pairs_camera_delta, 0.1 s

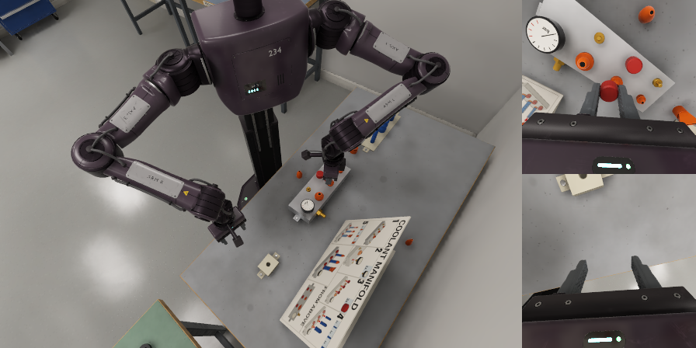R -94 206 918, 12 51 85, -78 58 -24, 68. L 250 13 985, 12 51 85, 18 -85 49, 27. Base. Camera 1848, -12 -51 -85

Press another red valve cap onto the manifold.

R: position x=-1 y=+0 z=+0 | L: position x=-52 y=+7 z=-1 rotation rx=+0.3 ry=+0.8 rz=+1.3 grip=-12 | base forward=+0 left=+0 turn_left=+0.0
